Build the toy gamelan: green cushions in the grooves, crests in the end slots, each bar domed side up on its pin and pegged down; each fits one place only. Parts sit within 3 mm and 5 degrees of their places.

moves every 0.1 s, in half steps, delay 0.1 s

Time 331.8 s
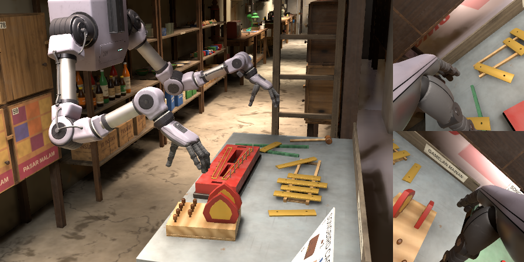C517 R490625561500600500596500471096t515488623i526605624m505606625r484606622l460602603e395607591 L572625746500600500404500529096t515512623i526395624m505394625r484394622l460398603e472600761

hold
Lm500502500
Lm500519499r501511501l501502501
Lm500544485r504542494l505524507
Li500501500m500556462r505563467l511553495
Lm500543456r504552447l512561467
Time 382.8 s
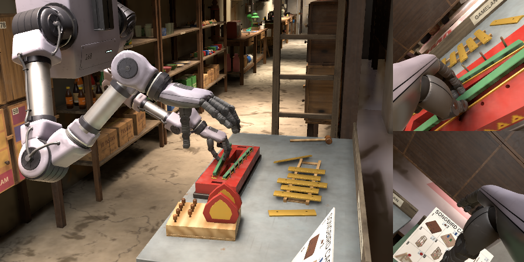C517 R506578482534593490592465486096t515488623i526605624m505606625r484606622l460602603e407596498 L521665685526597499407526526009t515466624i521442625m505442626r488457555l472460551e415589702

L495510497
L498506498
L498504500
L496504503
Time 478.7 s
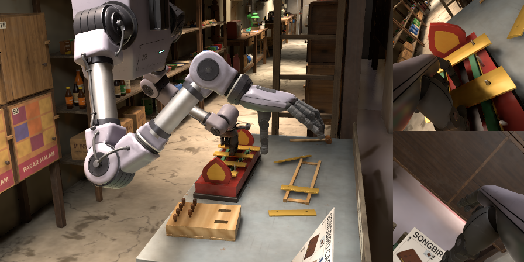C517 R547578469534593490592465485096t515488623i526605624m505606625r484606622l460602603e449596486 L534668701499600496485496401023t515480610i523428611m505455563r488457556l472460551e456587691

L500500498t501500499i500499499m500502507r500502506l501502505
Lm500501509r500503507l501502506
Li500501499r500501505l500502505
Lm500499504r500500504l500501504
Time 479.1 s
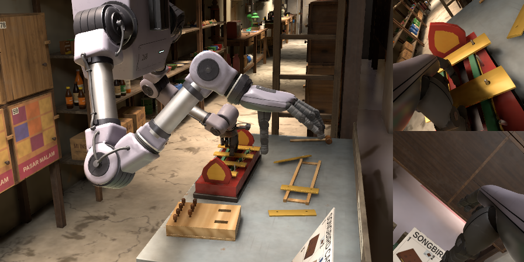C517 R547578469534593490592465485096t515488623i526605624m505606625r484606622l460602603e449596486 L534668701499600496485496401023t515480609i523427610m505457571r489460562l473462556e456587691

Lm500500502
Lm500500502r500500502
L498490500t500503499i500497500
L498472498
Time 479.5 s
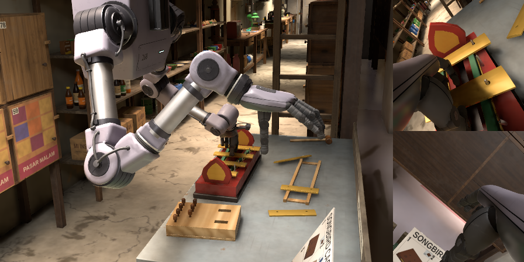C517 R547578469534593490592465485096t515488623i526605624m505606625r484606622l460602603e449596486 L534667701499600496485496401023t515480609i523427609m505457574r489460566l473463559e456586691

L508458490
L527454473t500501500
L548466452502502500500
L561486436
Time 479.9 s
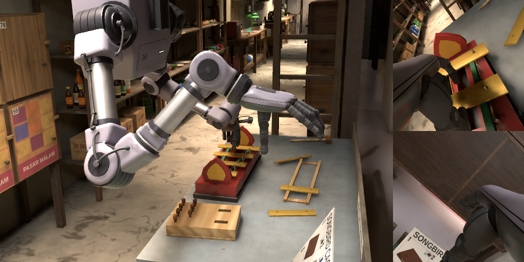C517 R547578469534593490592465485096t515488623i526605624m505606625r484606622l460602603e449596486 L538660698499600497485496401027t515483608i524424610m505457574r489460566l473463559e457585694

L568502427
L571510424502502500500
L573512423
L571516424502502500500
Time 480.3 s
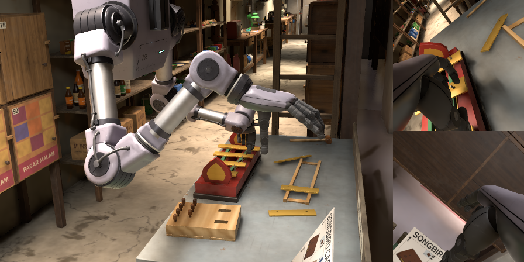C517 R547578469534593490592464485096t515488623i526605624m505606625r484606622l460602603e449596486 L554660681499600498484498401027t515483608i524424610m505457574r489460566l473463559e469602670

L572518426
L572520426502502498500
L568520428
L570524426502502500500
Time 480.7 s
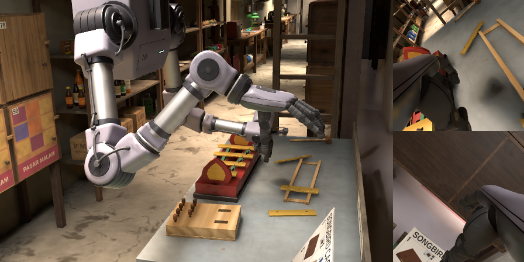C517 R547578469534593490592465485096t515488623i526605624m505606625r484606622l460602603e449596486 L569664665499600499483499402027t515483608i524424610m505457574r489460566l473463559e484607650

L570526426
L570528426502502498500
L565528431
L559530436502502498500
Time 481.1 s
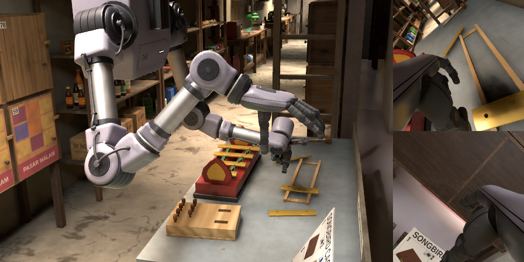C517 R547578469534593490592464485096t515488623i526605624m505606625r484606622l460602603e449596486 L584670650499600500481500402027t515483608i524424610m505457574r489460566l473463559e499605634

L549530448
L534530463
L517524481
hold
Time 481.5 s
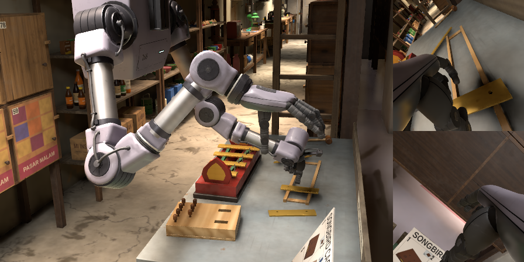C517 R547578469534593490592464485096t515488623i526605624m505606625r484606622l460602603e449596486 L592676642500600501481501402027t515483608i524424610m505457574r489460566l473463559e510600627

L502502500
hold
hold
L500510500500502500500
L498520502
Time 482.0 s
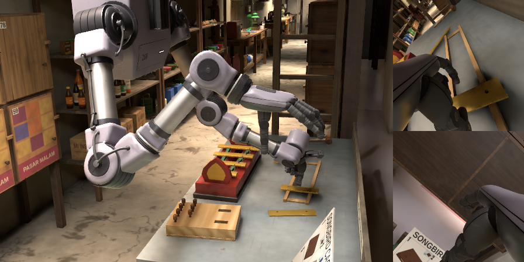C517 R547578469534593490592465485096t515488623i526605624m505606625r484606622l460602603e449596486 L592676642500600501481501402027t515483608i524424610m505457574r489460566l473463559e511600626

L498528500
L500526500
L500524500498500500500
L500518500
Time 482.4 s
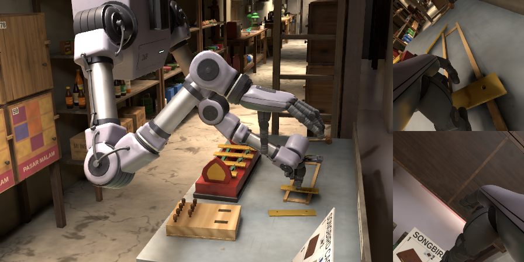C517 R547578469534593490592465485096t515488623i526605624m505606625r484606622l460602603e449596486 L592682642500600500480500402027t515483608i524424610m505457574r489460566l473463559e513599626

hold
L500502500
hold
hold
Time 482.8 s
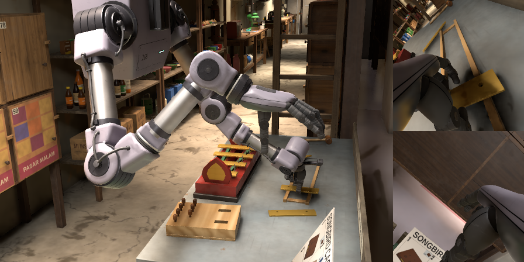C517 R547578469534593490592464485096t515488623i526605624m505606625r484606622l460602603e449596486 L592684642500600500480500402027t515483608i524424610m505457574r489460566l473463559e514598626

Lt500497500i500502500
Lt500493500i499505500
Lt500494500
Li499505500
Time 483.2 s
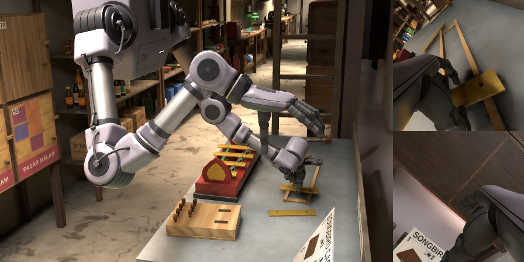C517 R547578469534593490592465485096t515488623i526605624m505606625r484606622l460602603e449596486 L592684642500600500480500402022t515479608i523428610m505457574r489460566l473463559e514598626

Lt500502500i499505500
Lt501498499i500504498m500500499
Li500503498m500500498r500500498l500500499
Lt501494499i500503499
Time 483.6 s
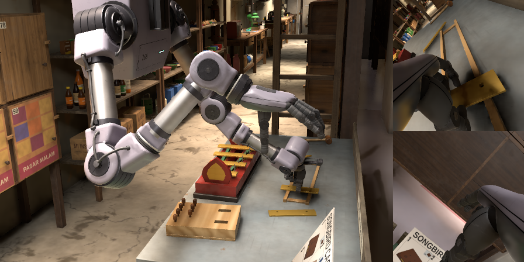C517 R547578469534593490592465485096t515488623i526605624m505606625r484606622l460602603e449596486 L592683642500600500480500402021t515480608i523431609m505457574r489460566l473463559e514598626

Li500505499m500500498r500500498l500500498
Lt501494499m500500498r500500498
Lt501493498i500507498l500499498
Lt501492498m500500498
Li500508498r500499499
Lt501491498i500509497
hold
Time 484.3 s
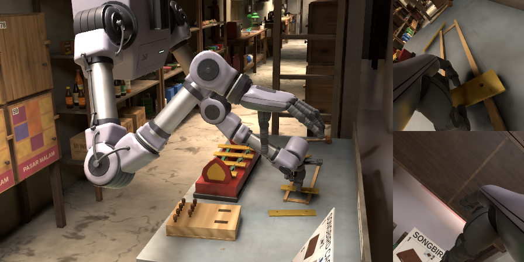C517 R547578469534593490592465485096t515488623i526605624m505606625r484606622l460602603e449596486 L592683642500600500480500402020t515479609i523430610m505457570r489459562l473462556e514598626

Lt501489497i499510496m500500499r500500499l500500499
hold
hold
Lt501487496i499512495m500500499r500500499
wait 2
Lt501485495i499514494r500500499l500500499
hold
Lt502484495i499515494m500499499
hold
Lt502482494i499516493m500500499r500499499l500499499
L500498500
L498482500t502481493i499517492m500500499
L492462501
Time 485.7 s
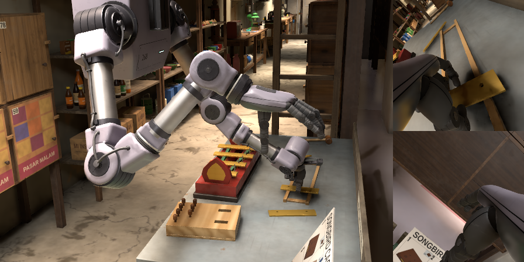C517 R547578469534593490592465485096t515488623i526605624m505606625r484606622l460602603e449596486 L591683642500600500480500402020t515478609i523430610m505456567r488458559l472461554e513599626

L477442508t503480492i499519490
L454434517
L429436525
L416446530500498500500t503478491i498521489m500500499r500500499l500500499
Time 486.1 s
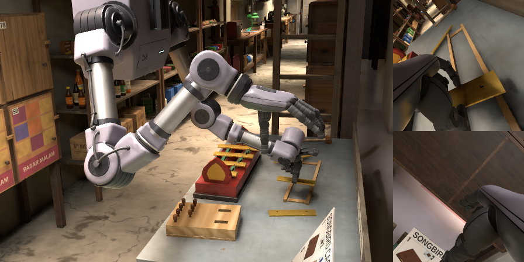C517 R547578469534593490592465485096t515488623i526605624m505606625r484606622l460602603e449596486 L585671644500600500480500402020t515478609i523430610m505456566r488458559l472461553e497605631

L408456531
L406464532
L404470532t503476490i498522488m500500499r500500499
L403474534502498502500
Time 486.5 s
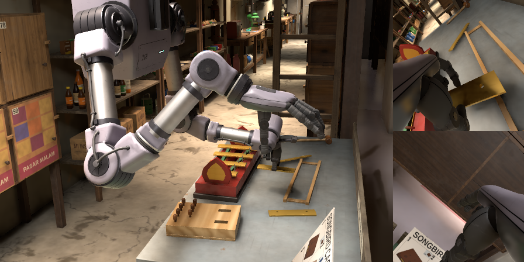C517 R547578469534593490592465485096t515488623i526605624m505606625r484606622l460602603e449596486 L565663650500600499481499402020t514478609i523430610m505456565r488458558l472461553e476609638

L403480534t504475489i498523486m500500499l500499499
L401482535500498500500
L400486533500498500500t505474488i498524485m500499499r500499499
L400490533
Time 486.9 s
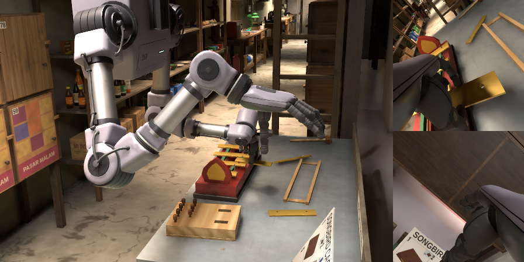C517 R547578469534593490592465485096t515488623i526605624m505606625r484606622l460602603e449596486 L545659657501600500482500402020t514478609i523430610m505456564r488458557l472460552e456606645

L408496531500498502500t505473488i498525485
L416500528
L437506522t505472487i498526484m500500499l500500499
L456512514
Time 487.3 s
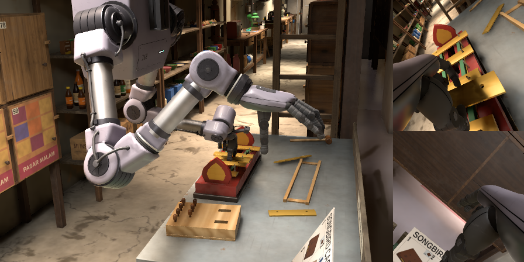C517 R547578469534593490592465485096t515488623i526605624m505606625r484606622l460602603e449596486 L526658663500600500483500401020t514478610i523430610m505455564r488457556l472460552e440600650

L481508508
L494502503
hold
hold
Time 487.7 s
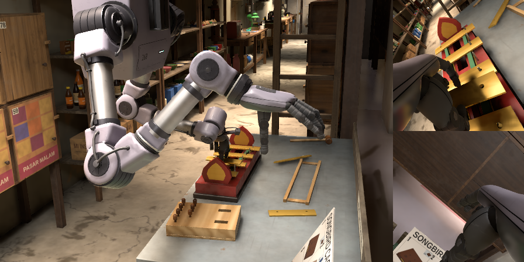C517 R547578469534593490592465485096t515488623i526605624m505606625r484606622l460602603e449596486 L522660664500600500483500401020t514478610i523431610m505455563r488457556l472460551e437599651

L500498500
L500500500500498500500
L500506502497496496500
L500512502495494495500
L498512502
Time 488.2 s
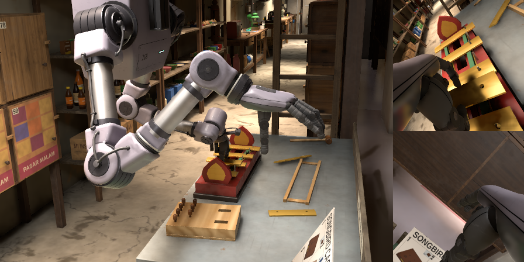C517 R547578469534593490592465485096t515488623i526605624m505606625r484606622l460602603e449596486 L522661664501600499485499401020t514478610i523431610m505455563r488457556l472460551e438599651

L500510500
L502506498
L502504498
L502502500
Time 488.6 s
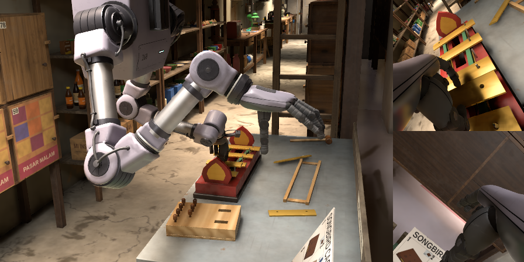C517 R547578469534593490592465485096t515488623i526605624m505606625r484606622l460602603e449596486 L522664664502600498486498401020t514478610i523431610m505455563r488457556l472460551e438599652

L502502502
L501502504
hold
L498502500
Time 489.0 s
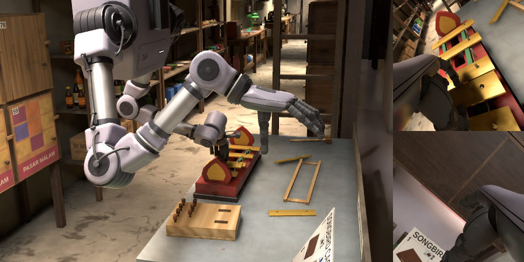C517 R547578469534593490592465485096t515488623i526605624m505606625r484606622l460602603e449596486 L522665664502600498486498401020t514478610i523431610m505455563r488457556l472460551e438599652

L498502500
L498506500
L500508500
L502508500
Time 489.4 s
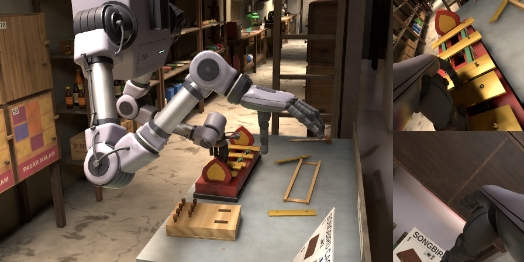C517 R547578469534593490592465485096t515488623i526605624m505606625r484606622l460602603e449596486 L522666664502600498486498401020t514478610i523431610m505455563r488457556l472460551e438599652

L502508500
L500506500
L500504500
L500502500t505471485i498525485r500500499
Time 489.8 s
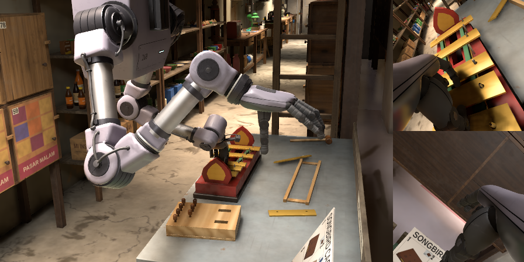C517 R547578469534593490592465485096t515488623i526605624m505606625r484606622l460602603e449596486 L522668664502600498486498401020t514478610i523431610m505455563r488457556l472460551e438599651

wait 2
L500502500t503484494i499514494
Lt500501500i500501500r500500501
Li500499500
Lt500501500
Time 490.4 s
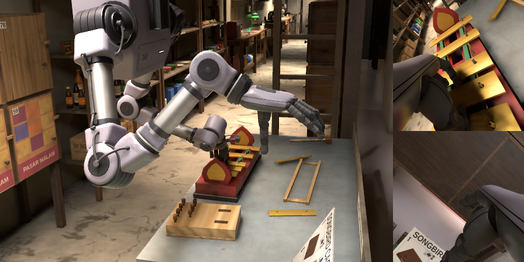C517 R547578469534593490592465485096t515488623i526605624m505606625r484606622l460602603e449596486 L522668664502600498486498401021t514479610i523430610m505455563r488457556l472460551e439600651

Lt500502500i500498500
L500502500i500498500
L500498500t500502500i500497500
L502482500t500502500
L511466496498498500500i500498500m500501502r500501501l500501501
L542464486500494500500t501499500m500501505r500502505l500501504
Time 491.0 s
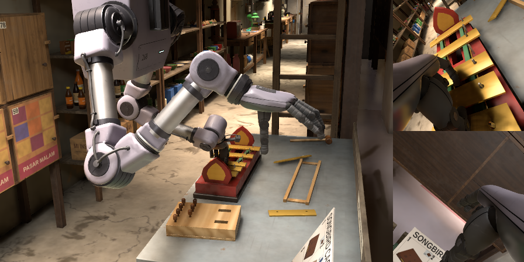C517 R547578469534593490592465485096t515488623i526605624m505606625r484606622l460602603e449596486 L522666664502600498486498401025t514481610i523427610m505455563r488457557l472460551e439600652

L575476474500490500500t501499499i500500499m500502507r500501505l501502506
L595490466500486502500m500501507r500501506l500502506
L596502468502486502500i500501500m500500506r500501505l500501504
L584508472502488502500l500500503
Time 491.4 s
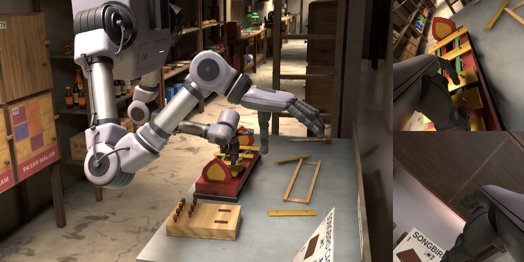C517 R547578469534593490592464485096t515488623i526605624m505606625r484606622l460602603e449596486 L538662659502600498494498400023t515480609i523427609m505457571r489459563l473462557e457607645

L563508478500492502500m500500503l500500502
L534506488500494500500r500500501
L513502495m500500501
hold
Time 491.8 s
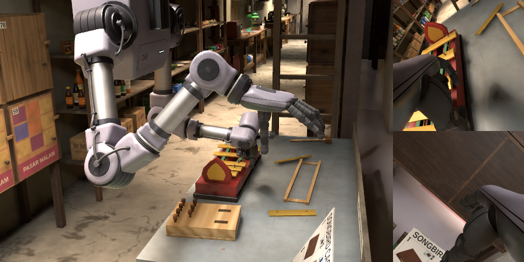C517 R547578469534593490592464485096t515488623i526605624m505606625r484606622l460602603e449596486 L549663655501600499500499400023t515480609i523428610m505457574r489460566l473462559e467608641

hold
B500499500
B503492500
B507480500
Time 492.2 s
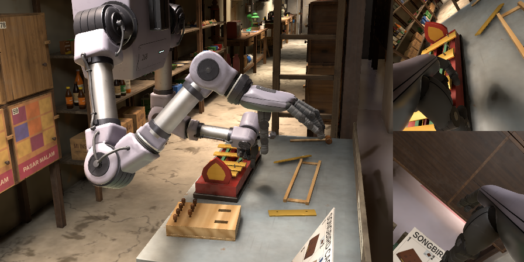C517 R547578469534593490592465485096t515488623i526605624m505606625r484606622l460602603e449596485 L549663655501600499500499400023t515480609i523428610m505457574r489460566l473462559e467608640

B512466500
B516453501
B519446501
B520443501
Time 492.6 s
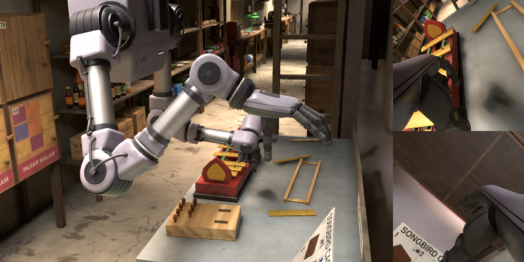C517 R547578453534593490592464485096t515488623i526605624m505606625r484606622l460602603e449596467 L549663639501600499500499400023t515480609i523428610m505457574r489460566l473462559e467608622

B519443500
B517448500
B514459500
B510471501
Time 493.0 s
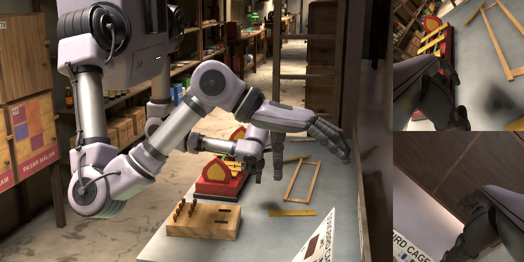C517 R547577428534593490592465485096t515488623i526605624m505606625r484606622l460602603e449596444 L549664614501600499500499400023t515480609i523428610m505457574r489460566l473462559e468608599

B505486501
hold
hold
hold
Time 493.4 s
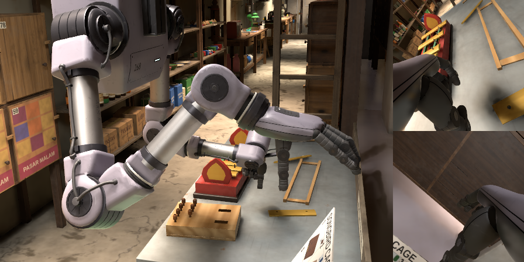C517 R548578423534593490592465485096t515488623i526605624m505606625r484606622l460602603e450596440 L549663609501600499500499400023t515480609i523428610m505457574r489460566l473462559e468608595

hold
hold
hold
L519504492500498500500t500502500i500498500
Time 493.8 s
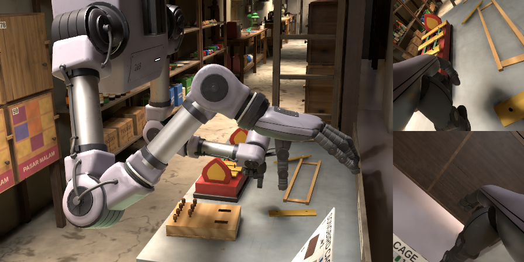C517 R548578423534593490592465485096t515488623i526605624m505606625r484606622l460602603e450596440 L549663610501600499500499400023t515480609i523428610m505457574r489460566l473462559e468608595

L540510486500496500500t500503500i500497500
L561516479500492500500
L571522475500490502500
L574528472500490502500
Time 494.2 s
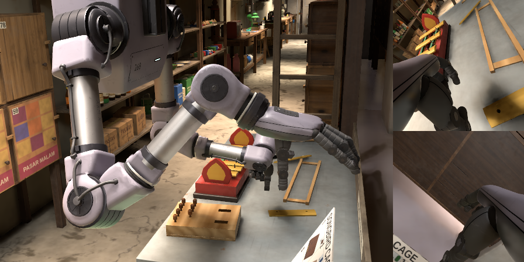C517 R548578423534593490592464485096t515488623i526605624m505606625r484606622l460602603e450596440 L557665607501600499503499400027t515482609i523425610m505457574r489460566l473462559e476609592

L577534474502490500500
L565540478502490500500
L553544480500492500500
L532540486
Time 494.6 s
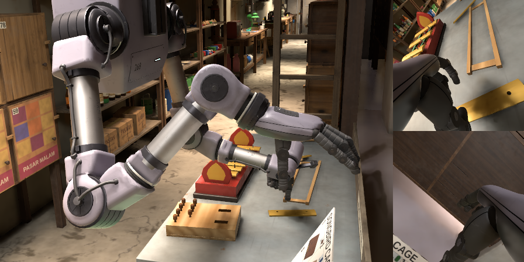C517 R548578423534593490592464485096t515488623i526605624m505606625r484606622l460602603e450596440 L573674602500600500512500401027t515483609i523425610m505457574r489460566l473462559e499605584

L515532493500498500500
L504520497
hold
hold
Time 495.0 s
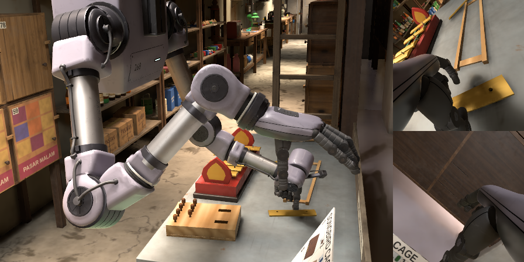C517 R548578423534593490592465485096t515488623i526605624m505606625r484606622l460602603e450596440 L576679600500600500513500401027t515483609i523425610m505457574r489460566l473462559e503604583

hold
hold
hold
L500500502
hold
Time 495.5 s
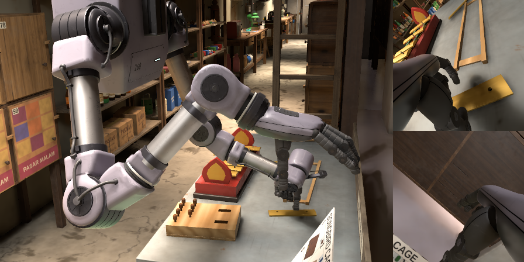C517 R548578423534593490592465485096t515488623i526605624m505606625r484606622l460602603e450596440 L576680600500600500513500401027t515483609i523425610m505457574r489460566l473462559e503604583

hold
hold
L498510502
L499520504
L498526502
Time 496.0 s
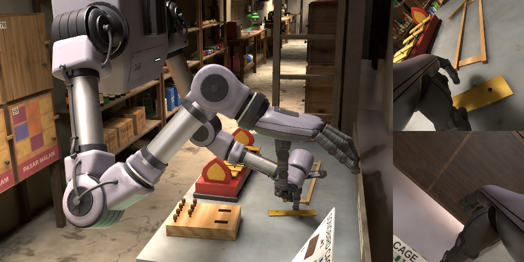C517 R548578423534593490592465485096t515488623i526605624m505606625r484606622l460602603e450596440 L576680600500600500513500401027t515483609i523425610m505457574r489460566l473462559e503604583

L500526500
L500524500
L500518500
L498510500
